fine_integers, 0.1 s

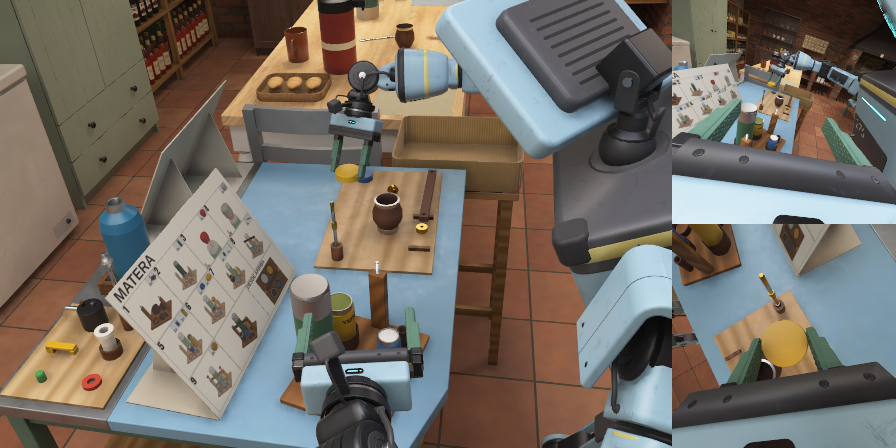R 600 -399 188, 12 49 -86, 97 -25 -1, 58. L 406 281 384, 21 -98 -7, -98 -21 5, 110. Base. Camera 254 812 909, 25 -78 -57, -96 -25 -8
59995,-39935,18837,-21821,-16788,-5878,5835,40634,28050,38399,14366,-11087,12898,11000,0,0,0

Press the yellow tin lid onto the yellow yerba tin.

59350,-35754,21736,-21115,-17470,-5751,4755,40644,28058,38394,14373,-11087,12898,11000,2,-3,-1
